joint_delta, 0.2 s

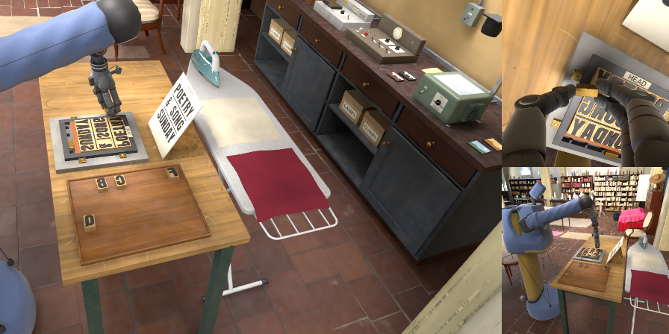R joints 112 9 -116 105 -66 9 -94, 708 86 942, 11 -3 -99, 15 -99 5, 31, tips 0 -27 176, 15 26 178, -15 27 178. Torso joints 679. Base. Camera 205 -1260 1917, 55 54 -64, 79 -59 18

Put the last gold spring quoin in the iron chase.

R507495515583476471657485t500510497i500494498m500492498 B500500500
